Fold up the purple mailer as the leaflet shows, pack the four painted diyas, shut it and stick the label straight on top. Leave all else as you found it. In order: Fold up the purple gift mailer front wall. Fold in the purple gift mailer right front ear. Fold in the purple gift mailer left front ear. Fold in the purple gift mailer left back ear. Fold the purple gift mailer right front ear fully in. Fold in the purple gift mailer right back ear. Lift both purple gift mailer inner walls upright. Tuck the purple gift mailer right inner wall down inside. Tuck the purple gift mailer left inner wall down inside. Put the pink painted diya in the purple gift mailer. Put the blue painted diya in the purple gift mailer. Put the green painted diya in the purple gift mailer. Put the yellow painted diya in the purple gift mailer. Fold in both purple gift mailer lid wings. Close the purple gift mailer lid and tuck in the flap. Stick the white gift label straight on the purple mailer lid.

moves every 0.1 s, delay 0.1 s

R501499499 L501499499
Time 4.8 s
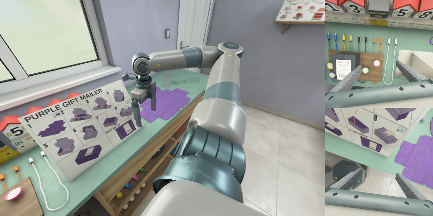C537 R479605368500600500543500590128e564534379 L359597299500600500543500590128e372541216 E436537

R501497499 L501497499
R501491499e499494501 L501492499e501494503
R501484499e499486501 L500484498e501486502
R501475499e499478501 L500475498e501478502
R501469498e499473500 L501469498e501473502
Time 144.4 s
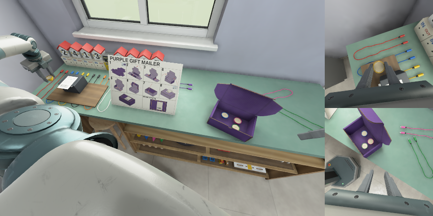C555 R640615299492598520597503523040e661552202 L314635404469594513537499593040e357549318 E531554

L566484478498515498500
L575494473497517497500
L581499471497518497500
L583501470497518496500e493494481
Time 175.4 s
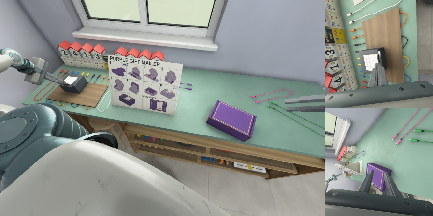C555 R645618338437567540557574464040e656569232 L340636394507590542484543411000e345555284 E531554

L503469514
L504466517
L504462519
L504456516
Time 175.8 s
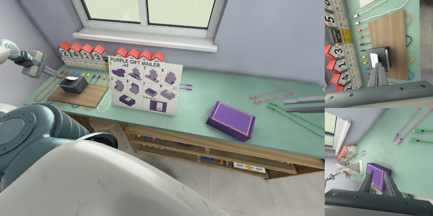C555 R645619338437567540557574464040e656569232 L341628399507590542484543411000e346554287 E531554

L502453510e501495510
L501465503e501498505
L501480500
hold
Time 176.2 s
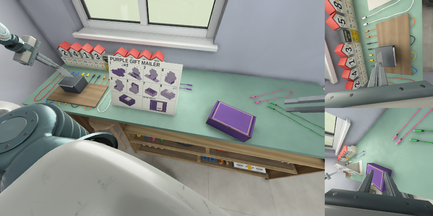C555 R645618337437567539557574464040e656569231 L342613404507590542484543411000e346551290 E531554

hold
hold
L526496487497501501500
L552493474494502502500
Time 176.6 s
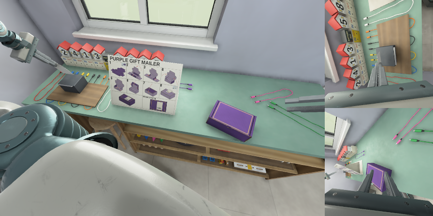C555 R645617337437567540557574464040e656569232 L342611404507590542484543411000e347550291 E531554

L572490464491503503500e498490491
L576489461490503503500e499493495
L576489461490503502500e501494503
L576490462490503502500e502496509
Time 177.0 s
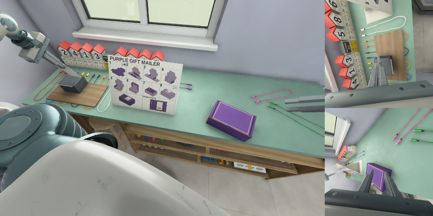C555 R645617338437567540557574464040e656569232 L365608393505594533480533408000e346547287 E531554

L576490462490503502500
L577490462490504502500
L578491465491504502500
L580494470494504501500e513502540
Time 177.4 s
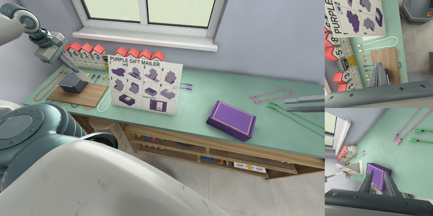C555 R645618338437567540557574464040e656569232 L388606382503597523476524406000e347546291 E531554

L582496475496504501500e515504545
Re500498502 L583498478498504500500e520507552
L583499480498504500500e526507559
L584499481499504500500
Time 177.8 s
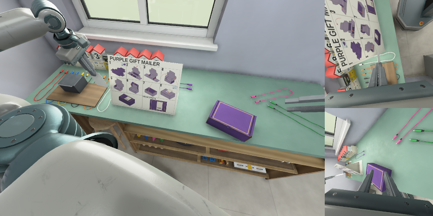C555 R645617338437567540557574464040e656568232 L415604374502598518471518406000e351546305 E531554

L583500481499504500500
L583500481499504500500
L583500482499504500500
Re499502503 L583499482500504500500e566507572
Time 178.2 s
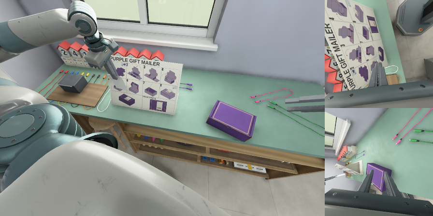C555 R645617337437567540557574464040e656568231 L444604368502598517467517407000e363549328 E531554

L582499482500504500500
L582499481500504500500
L582499481499504500500
L582500481499504500500
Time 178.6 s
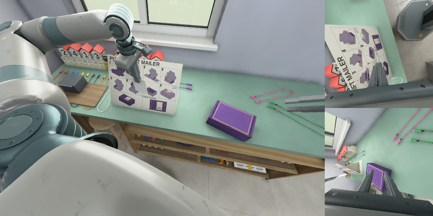C555 R644617337437567539557574464040e655568231 L472604362502599517463516409000e387551352 E531554

L582500482499504500500e593502541
L582501481501504499500e594500532
L582503481505504497500
L581507479509504494500e587499516
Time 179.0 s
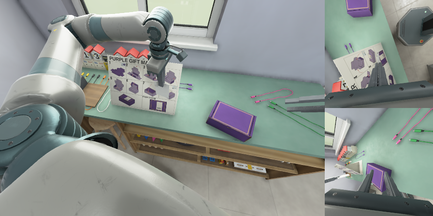C555 R644617337437567540557574464040e655568231 L501604356502599516459515410000e419552368 E531554

L581510479513503491500e584494510
Re499503505 L581511479514503490500e583496503
L581511480515503489500
L581512479515503490500
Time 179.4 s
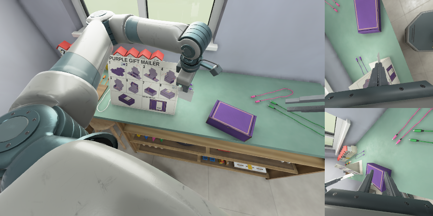C555 R644617337437567540557574464040e655568231 L529607350510595528457530415000e449550372 E531554

L580514480516504489500
L580515480517504489500
L580516480517504488500
L579516480518504488500
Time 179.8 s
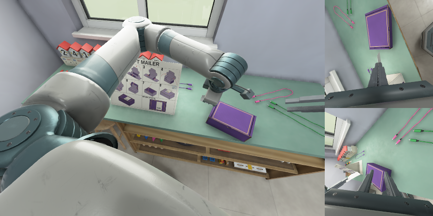C555 R644617337437567540556574464040e655568231 L558612343522587545458550424000e479554368 E531554

L576516481518504488500e567518467
L571515482517504488500e561514465
L558511485514503490500
L543508489510503492500
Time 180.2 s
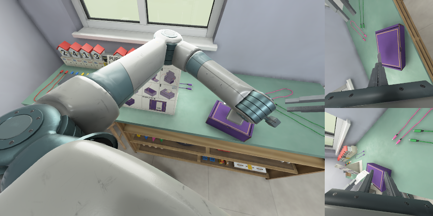C555 R644617337437567540556574464040e655568231 L585618337534572560463569438000e504560357 E531554

L523504495
L509502499
hold
hold
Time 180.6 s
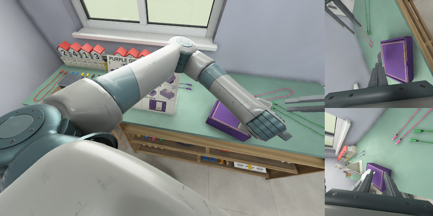C555 R644617337437567540556574464040e654568231 L596621334540564565466577445000e513563351 E531554

hold
hold
hold
L497499500
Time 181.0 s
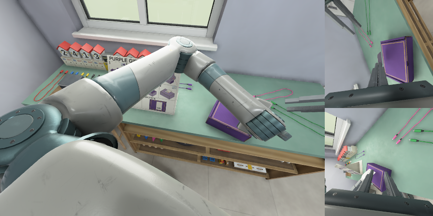C555 R644617337437567540556574464040e655568231 L596621334540564565466577445000e513563351 E531554

L496499501
hold
hold
hold
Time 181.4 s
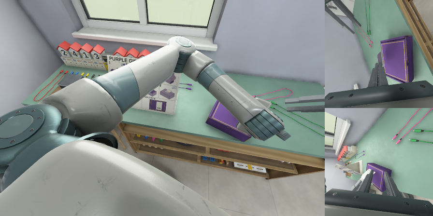C555 R644617337437567540556574464040e655568231 L596621334540564565466577445000e512563352 E531554

L498512501
L498524502501501500500
L495532499
L493530494
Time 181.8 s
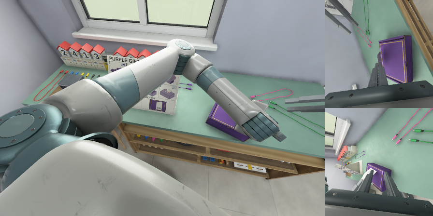C555 R644617337437567540556574464040e655568231 L596626335540564565466577446000e512565352 E531554

L492526490
L492523488
L493520490
L494518493e501511496
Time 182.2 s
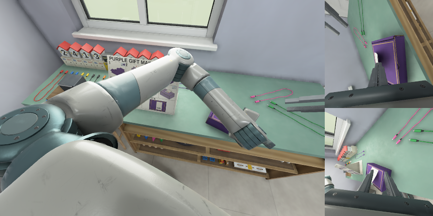C555 R644617337437567540556574464040e655568231 L594635332541564565466577446000e512572350 E531554

L496516496
L497513497
L498509498
L498503499499500500515
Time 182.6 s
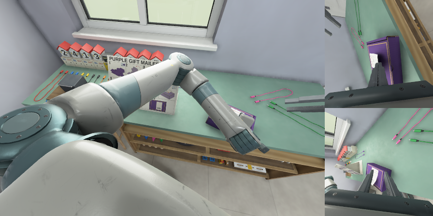C555 R644618337437567540556574464040e655568231 L592641330541564565466577446000e512576349 E531554

hold
hold
hold
L498498498
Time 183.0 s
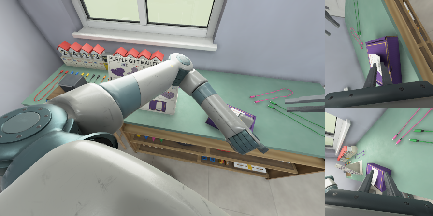C555 R644618337437567540556574464040e655568231 L592642330541564565466577446015e512577349 E531554

L493495491
L488490484
L486481479
L487476480
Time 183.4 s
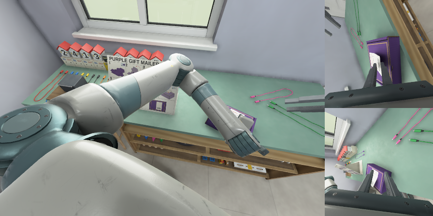C555 R644618337437567540556574464040e655568231 L590640327541564565466577446015e512577348 E531554

L491480487
hold
hold
L499499500
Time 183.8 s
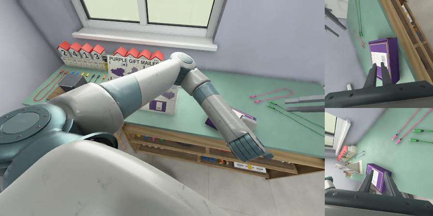C555 R644618337437567540556575464040e655568231 L588634323541564565466577446015e513575348 E531554

hold
L500500501499500501495
L506503512490500508500
L514507523479501515500e482484518
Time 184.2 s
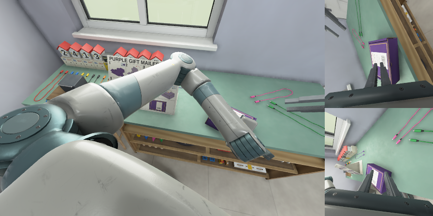C555 R644618337437567540556574464040e655568231 L588634323540565564465576445010e514575348 E531554

L519508533470501520500e479482520
L520507533466502521490
L519506530467502520500
L518506527469502519500
